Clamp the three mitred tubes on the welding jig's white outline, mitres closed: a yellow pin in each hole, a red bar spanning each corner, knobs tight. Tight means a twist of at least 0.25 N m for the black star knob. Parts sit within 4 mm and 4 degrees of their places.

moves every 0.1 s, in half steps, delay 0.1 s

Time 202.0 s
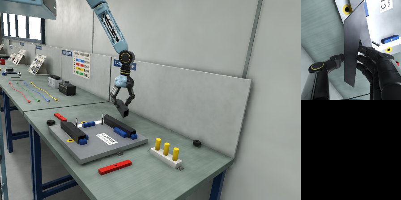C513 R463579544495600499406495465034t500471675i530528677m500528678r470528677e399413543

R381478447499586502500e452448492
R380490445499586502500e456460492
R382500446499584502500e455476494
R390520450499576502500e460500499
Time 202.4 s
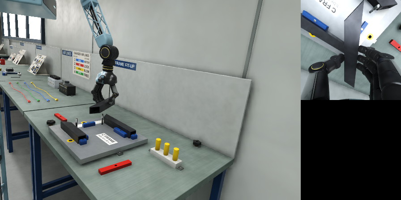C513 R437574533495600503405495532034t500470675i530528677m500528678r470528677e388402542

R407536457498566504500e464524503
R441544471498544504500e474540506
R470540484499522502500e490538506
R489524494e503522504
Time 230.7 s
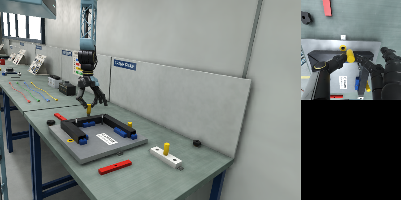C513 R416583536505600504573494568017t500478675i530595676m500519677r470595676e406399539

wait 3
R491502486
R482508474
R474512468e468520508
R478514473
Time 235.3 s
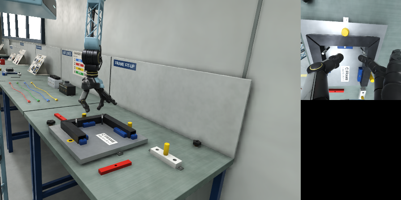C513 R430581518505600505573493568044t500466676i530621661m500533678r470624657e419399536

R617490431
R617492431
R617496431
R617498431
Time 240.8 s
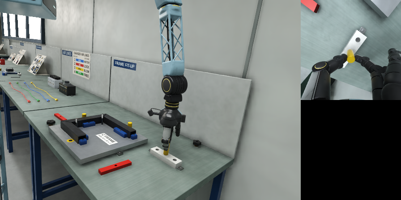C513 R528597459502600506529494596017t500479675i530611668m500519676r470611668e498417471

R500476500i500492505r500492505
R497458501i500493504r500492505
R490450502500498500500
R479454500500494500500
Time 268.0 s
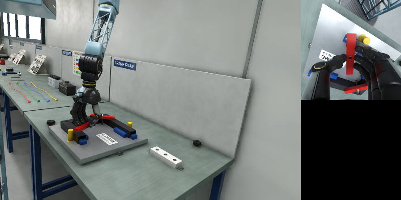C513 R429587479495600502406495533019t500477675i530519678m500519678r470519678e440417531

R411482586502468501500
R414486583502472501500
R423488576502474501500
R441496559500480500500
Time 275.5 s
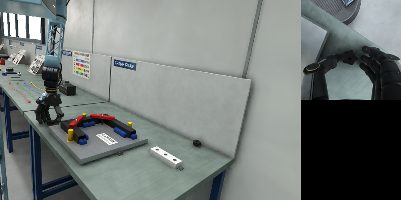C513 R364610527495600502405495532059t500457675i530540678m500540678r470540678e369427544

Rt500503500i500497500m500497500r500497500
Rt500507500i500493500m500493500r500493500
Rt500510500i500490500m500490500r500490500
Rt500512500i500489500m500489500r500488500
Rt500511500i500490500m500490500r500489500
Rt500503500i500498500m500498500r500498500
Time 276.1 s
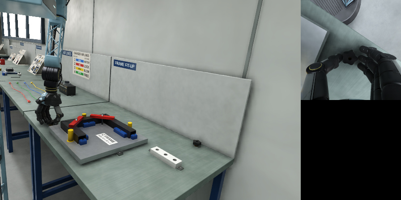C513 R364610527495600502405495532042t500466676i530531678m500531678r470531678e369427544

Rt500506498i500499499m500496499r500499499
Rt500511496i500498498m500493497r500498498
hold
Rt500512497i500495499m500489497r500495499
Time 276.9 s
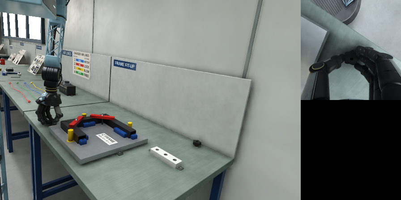C513 R364610527495600502405495532037t500472675i530522676m500532678r470522676e369427544

R504482497
R511464497500498500500t500510497
R536446488500496500500
R565438476500494500500
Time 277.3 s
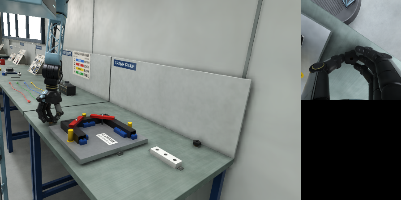C513 R365606526495600502405494531037t500472675i530520676m500532679r470520676e370424544

R594434464499492502500
R608434460499490502500e611442496
R616438458500488500500i500499500m500484496r500499500e611444492
R614442457500488500500e608450485
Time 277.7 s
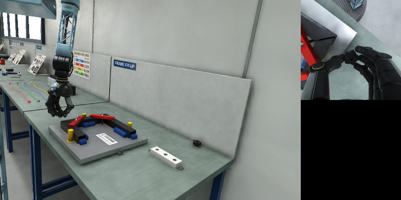C513 R384592519494600502403494525037t500472675i530520676m500532679r470520676e386412544

R611450458498490499500e608456481
R605460461498492499500e603462478
R582478469500494500500e577480483
R554492479500494500500
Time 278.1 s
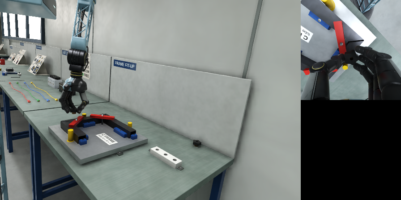C513 R404584512495600501402494519037t500472675i530520676m500532679r470519676e407402540

R525500491
hold
hold
R501500498
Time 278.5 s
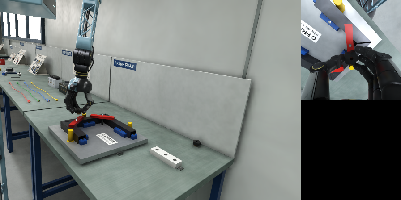C513 R411583509494600501401494516037t500472675i530519676m500532679r470519676e414402538

hold
hold
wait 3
R498504483
R496508466
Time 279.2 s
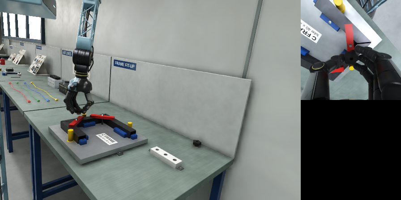C513 R411583509495600501401494516037t500472675i530519676m500532679r470519676e414402538

R497512464
R497514476
R499518488
R500518496
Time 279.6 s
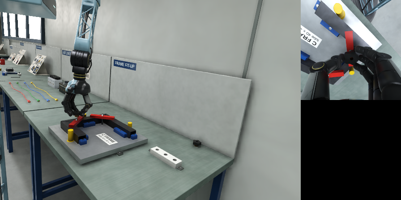C513 R410585503495600501401494516037t500472675i530519676m500532679r470519676e413406539

R500510500
hold
hold
R500502500500536500500
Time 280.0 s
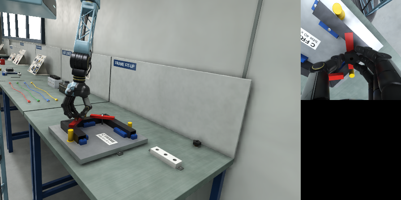C513 R410587503495600501401494516037t500472675i530519676m500532679r470519676e413409540

R498504499500570500500t500509498m500483496
R499504497500588500500t500510498
R497504496500588500500
R496502495500590500500t500512497i500499500
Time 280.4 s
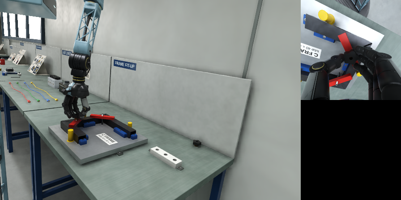C513 R410588503496600503415495552035t500471676i530519676m500530678r470519676e421410538

R496502495502590501500
R494504494502590501500
R493502496499584502500e567512472
R492498498499554502500e545508479
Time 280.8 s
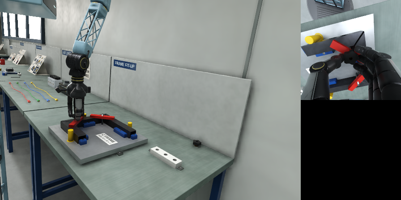C513 R411588503499600506462494592035t500471676i530519676m500530678r470519676e434411533

R492496498
R492494498
R492492498
R494492499
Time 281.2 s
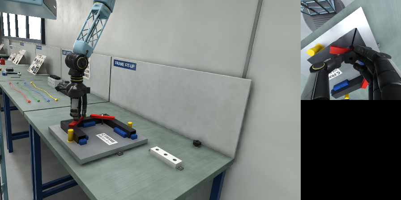C513 R411588502500600506485494599036t500471676i530519676m500530679r470519676e440411530

hold
R493494501500500500500
hold
hold
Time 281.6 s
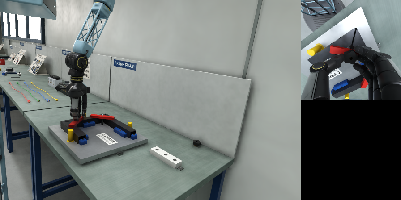C513 R411587502500600506486494599036t500471676i530519676m500530679r470519676e440411530

R492494502t500506498m500493498
R492492507t500501500m500501500
R491492509t500499500i500501500r500501500
R492492511
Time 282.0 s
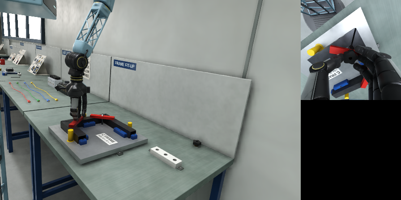C513 R410587503500600506486494599039t500468677i530519676m500530679r470519676e439411531

R493494512t500502499i500502500m500502500r500502500
R497496514t500502499i500502500r500502500
R497496514t500501498i500506500m500505500r500506500
R494496515t500499498i500512501m500507499r500512501
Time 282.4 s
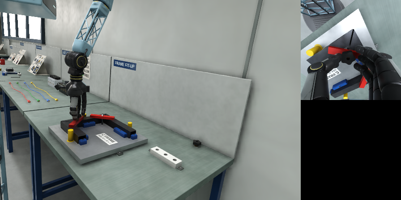C513 R409586504500600506486494599047t500462678i530521676m500532679r470521676e438410531

R475496516t500497498i500516502m500509500r500516502
R458496518t500497498i500515502m500508500r500514502
R453498532t500500498m500504500r500510501
R465500545m500501499
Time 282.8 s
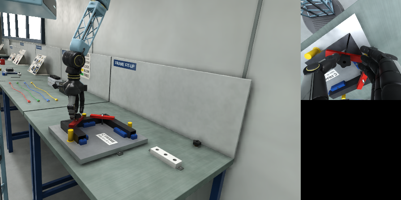C513 R404586507499600506486494599063t500454676i530537678m500541679r470537678e434409533

R484500555m500499499
R501500557t500504499i500501500
R526500553t500504499i500501500
R544500540t500504499
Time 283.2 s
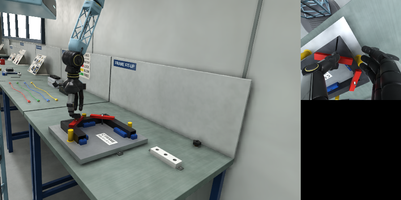C513 R401586517500600506486494599062t500455675i530540678m500541678r470540678e425406536

R558500515t500503500
R558500493
R549500467t500499501
R533500452t500497502
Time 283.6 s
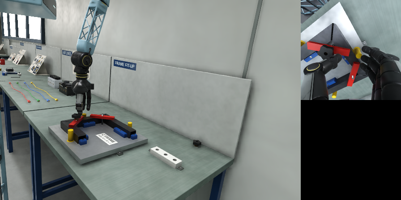C513 R412586520500600506486494599056t500462674i530540678m500541678r470540678e430404533

R512500440t500495502
R491500441t500492502e533518488
R468502446t500491502e514520499
R447502456t500490502
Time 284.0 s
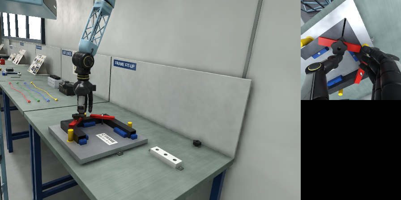C513 R416586510500600506485494599055t500462675i530540678m500541678r470540678e439406530

R433502480t500493501
R440500506
R454500527t500501500
R467500541
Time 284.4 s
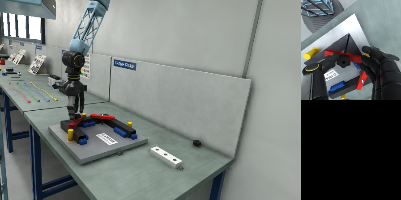C513 R404586508500600506485494599067t500451677i530540678m500541678r470540678e434409533

R483500552t500504499
R499500556t500506499
R524500552t500507499
R545500538t500506499
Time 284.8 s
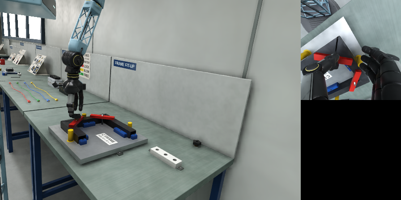C513 R401586518500600506486494599064t500453676i530540678m500541678r470540678e426407536

R558500515t500505499
R560500494
R548500469t500501500
R535500451t500499501
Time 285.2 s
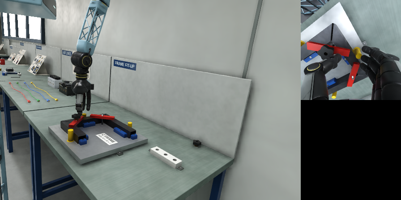C513 R412586520500600506486494599057t500461675i530540678m500541678r470540678e431405533

R513500441t500497501
R494500440t500494501
R469502447t500492501
R447502456t500489502
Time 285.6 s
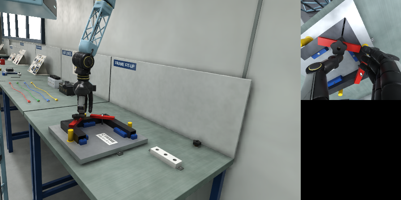C513 R416586511500600506485494599054t500464675i530540678m500541678r470540678e439406530

R432500479t500492501e474520515
R436500504e463510519
R452502526e456500519
R465502540t500502500e451492519
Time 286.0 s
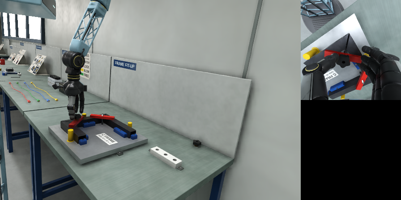C513 R404587508500600506485494599066t500452676i530540678m500541678r470540678e435410533

R483500552t500504500
R499500556t500505500
R524500552t500506500
R542498541t500506499
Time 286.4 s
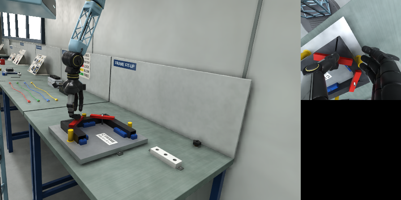C513 R401587518500600506486494599064t500453676i530540678m500541678r470540678e427407536

R536498522t500505499
Rt500503499
Rt500501500
R498500499
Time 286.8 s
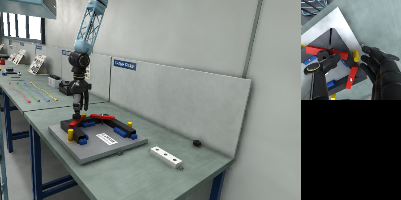C513 R407587522499600506486494599059t500459675i530540678m500541678r470540678e428405534

Rt500499500
R514500496
R535500489
R547500475
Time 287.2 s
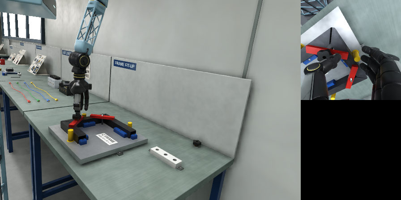C513 R408587521500600506485494599058t500459675i530540678m500541678r470540678e429405534

R543500457t500497501
R523500444t500495501
R503500440t500494501
R480502444t500493501
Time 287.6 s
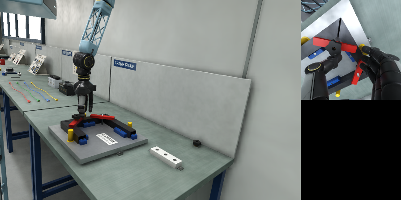C513 R415587515500600506485494599056t500462675i530540678m500541678r470540678e438406530

R457502450t500491501
R440500468t500493501
R439500495
R448502517
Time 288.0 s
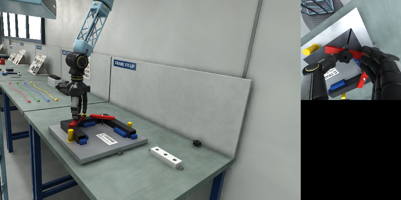C513 R410587506500600506485494599064t500453676i530540678m500541678r470540678e438410531

R459502535t500502500
R474500548t500504500
R490498556t500505500
R514500555t500506500
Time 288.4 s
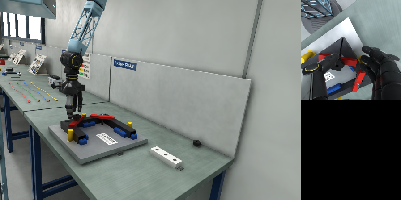C513 R401587513500600506485494599066t500452676i530540678m500541678r470540678e428409535

R536500547t500507499
R553500528t500506499e535488485
R562500506t500504499
R557500478
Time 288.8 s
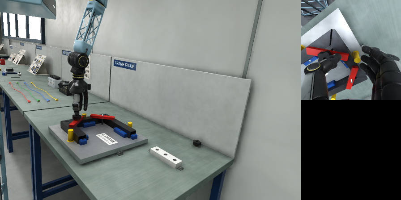C513 R407587521500600506485494599057t500460676i530540678m500541678r470540678e428406535

R543500457
R520500445t500497501
R501500439t500494501
R479502441t500491502
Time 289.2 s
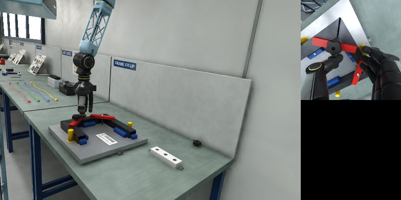C513 R416587514500600506485494599053t500465675i530540678m500541678r470540678e439406530

R458502450t500490501
R450504462t500490501
R467506478t500495500
R490508485t500499500
